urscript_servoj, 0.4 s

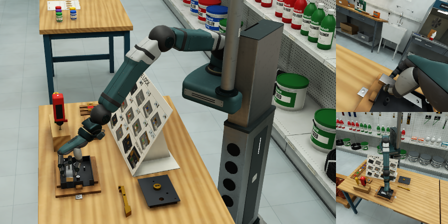R joints -73 67 71 -4 32, 251 726 66, -24 32 -92, 67 73 8, 9, tips 15 30 124, 15 63 125, 7 45 63. Torso joints 695. Base. Camera -788 1656 1080, 49 -73 -48, -82 -57 3
servoj([-1.2727, 1.1652, 1.2333, -0.0708, 0.5668])
rq_move(232)
set_thumb([0.015, 0.030, 0.124])
set_index([0.015, 0.063, 0.125])
set_middle([0.007, 0.045, 0.063])
set_torso([0.695])
set_base([0.000, 0.000, 0.0000])

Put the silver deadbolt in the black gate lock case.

servoj([-1.2721, 1.1717, 1.2330, -0.0766, 0.5659])
rq_move(255)
set_thumb([0.019, 0.060, 0.111])
set_index([0.021, 0.032, 0.111])
set_base([0.000, 0.000, -0.0001])
